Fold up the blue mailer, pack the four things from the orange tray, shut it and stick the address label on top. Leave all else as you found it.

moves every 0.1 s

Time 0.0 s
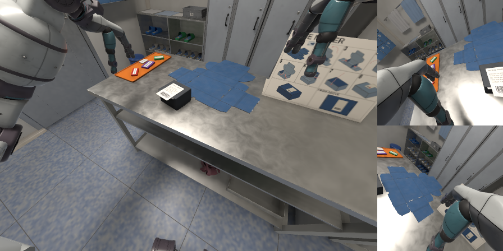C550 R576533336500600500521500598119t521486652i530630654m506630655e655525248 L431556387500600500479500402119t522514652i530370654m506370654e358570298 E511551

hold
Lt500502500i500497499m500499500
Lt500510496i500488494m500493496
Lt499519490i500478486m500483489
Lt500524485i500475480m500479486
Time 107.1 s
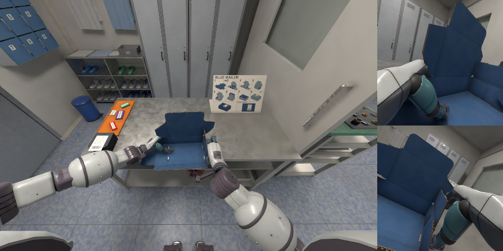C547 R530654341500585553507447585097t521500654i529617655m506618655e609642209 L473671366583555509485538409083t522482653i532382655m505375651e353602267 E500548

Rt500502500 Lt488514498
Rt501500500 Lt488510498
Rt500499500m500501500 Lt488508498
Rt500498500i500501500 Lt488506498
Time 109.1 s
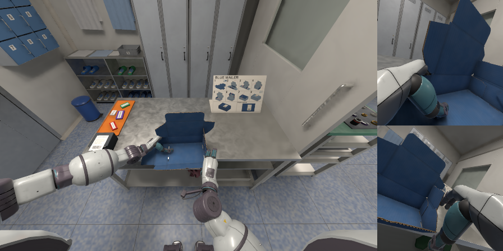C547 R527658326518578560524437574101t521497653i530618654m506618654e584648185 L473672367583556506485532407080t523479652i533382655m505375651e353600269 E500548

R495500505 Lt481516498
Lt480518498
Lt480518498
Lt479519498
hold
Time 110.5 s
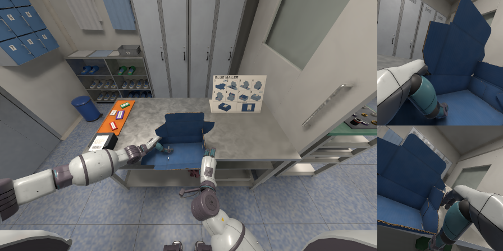C547 R526657327518578560524437574100t521497653i529617654m506618654e581649186 L473672366583556506485532407080t522479651i533382655m505375651e353600269 E500548

R496501503 Lt486508499
R495501504 Lt485511500
R495500505i501501500 Lt483515500
R495501504 Lt482519499
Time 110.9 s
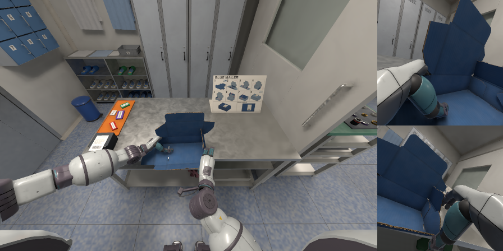C547 R524657328519578560524437574100t521497653i529618654m506618654e579650187 L473672367583556506485532407080t523479652i533382655m505375651e353600269 E500548

R497501503 Lt481522498
Ri501500501 Lt480523498
hold
R499501501 Lt480519497
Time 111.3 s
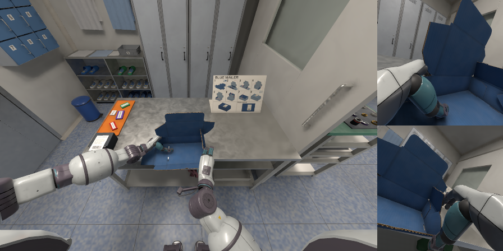C547 R524657328519578560524437574101t521497653i530619655m506618654e579650187 L473672367583555506485532407082t522481653i533382655m505375651e353600270 E500548

Lt480516497
R500501504 Lt480513496
R500499510498499500500i501498500 Lt481510496
R501498515498498500500e505504517 Lt481509496
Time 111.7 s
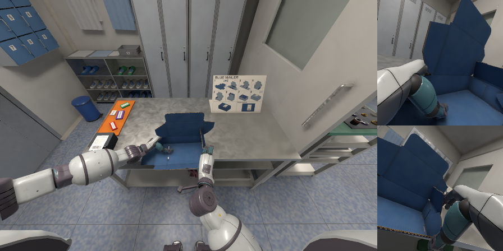C547 R524657331518579559524438575101t521497653i530618655m506618654e578651189 L473672367583556505485532407080t521479652i533382655m505375651e353600270 E500548

R501497517497497500500 Lt481508497
R501498517497497500500t501501500 Lt482506498
R500497516497497500500 Lt483507498
R499497515497497501500t501502500 Lt482510498
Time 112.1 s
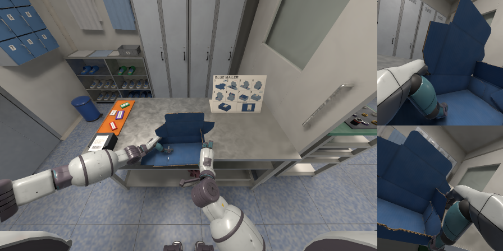C547 R524655337515581557521441578101t521496653i530618655m506618654e581652196 L473672366583556506485532407080t521479651i533382655m505375651e353600269 E500548

R499497515497497501500 Lt481513499
R498498516497497500500t501503500 Lt481516499
R497498515497497500500 Lt480518499
R497498514497497501500t501504500 Lt480520498
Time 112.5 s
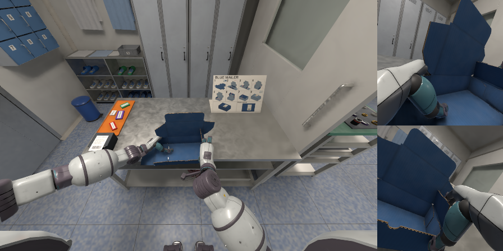C547 R524654342512584554518445582102t521496652i530618655m506618654e581653203 L473671366583555506485532407081t521480652i533382655m505375651e353600269 E500548

R496499514497496501500t501504501e507500518 L500512499t479522497
R496500512t502505501e506500516
R497500507499498500500e503500509 Lt479519497
R498501503t503507501 Lt482515497
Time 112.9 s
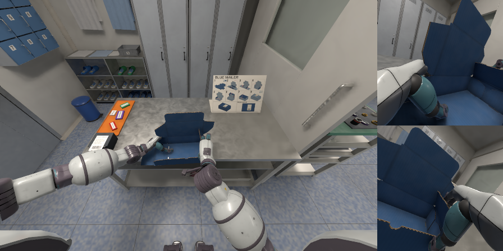C547 R523654345510585552515447583102t519495652i530618655m506618654e583653209 L473671367583555506485532407082t520481653i533382655m505375651e353600269 E500548

Rt504507502i501501500 Lt483511497
Lt485508498
Lt486506498
Rt505506501 Lt487506498
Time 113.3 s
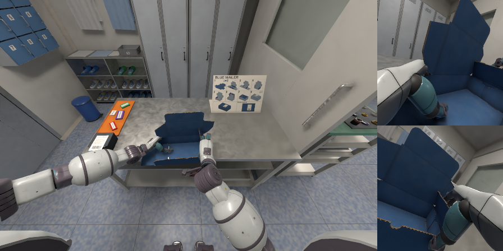C547 R523654345510585552515447584101t520497653i530619654m506618654e584653209 L473672366583556506485532407079t522479651i533382655m505375651e353600269 E500548

R495503503498497500500t505506501 Lt486508499
R488506505494489498500t505506501i501499501 Lt485511499
R484510507490484495500t505505501 Lt484514500
R485516508486485491500i502498501 Lt483518499
